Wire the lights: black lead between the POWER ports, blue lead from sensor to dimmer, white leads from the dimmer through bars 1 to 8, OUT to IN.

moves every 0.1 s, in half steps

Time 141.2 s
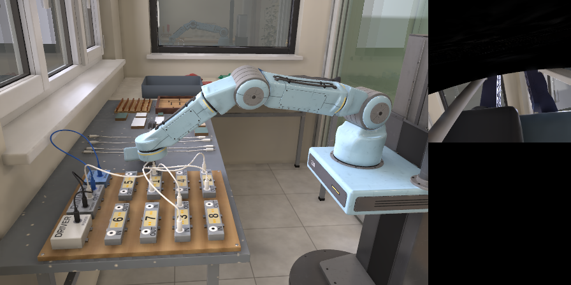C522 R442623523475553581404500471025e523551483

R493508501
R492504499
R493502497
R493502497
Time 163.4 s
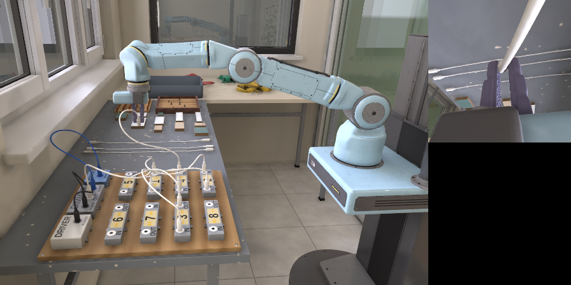C522 R441588511500600491400499490010e522541514

R491514407447534497500
R480520405448532500500
R477528406454528502500
R488536415462522502500
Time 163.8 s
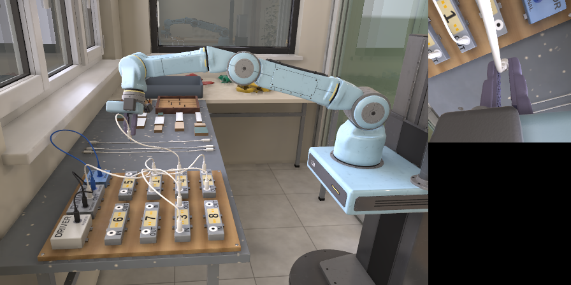C522 R437592490495590457401500512010e521543515

R499544426472518504500
R503556447483514504500
R504566469490508502500
R503560488
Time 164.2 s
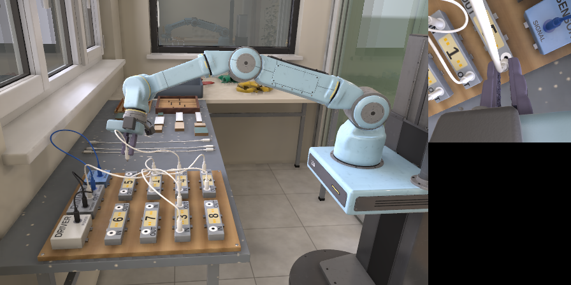C522 R438602480490585448402500519010e522541516

R501540498
R500518500
hold
hold
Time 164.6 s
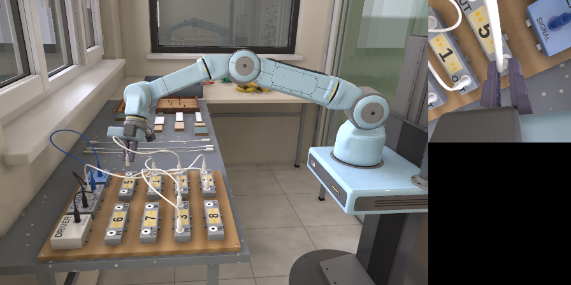C522 R438608480489584447402500519010e521543516

hold
hold
hold
R500508500498500499500
